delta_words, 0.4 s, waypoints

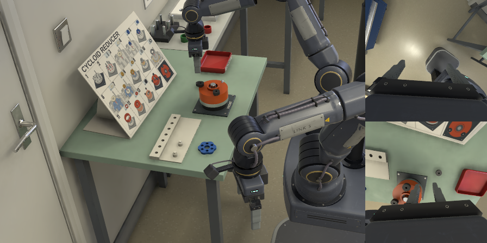R -43 1064 1707, 0 100 0, 6 0 100, 34. L 69 986 928, 0 100 0, -19 0 98, 110. Base. Camera 1186, -6 61 79, 100 9 0

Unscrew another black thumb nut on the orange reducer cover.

R right 3 near 28 cw 26 L right 0 tipaway 0 B500500500
